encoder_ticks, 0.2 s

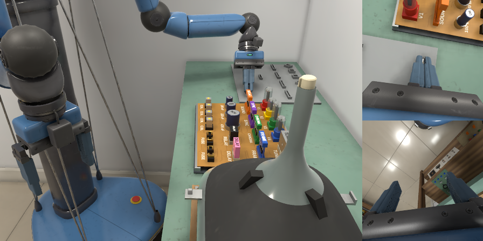R joints 17 -9 121 0 -113 -9, 357 -301 862, 0 0 -100, 14 99 0, 94. L joints 42 8 82 35 -97 80, 444 372 785, 29 -50 -81, -87 -49 0, 5. Torso joints 698. Base. Camera 782 -547 1221, -48 72 -51, 84 55 -2
2245,1951,3425,2051,767,1946,94,2525,2136,2978,2444,949,2953,5,698,0,0,2048

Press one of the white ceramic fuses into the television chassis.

2246,1950,3425,2051,767,1946,94,2525,2134,2993,2445,938,2961,0,698,0,0,2048
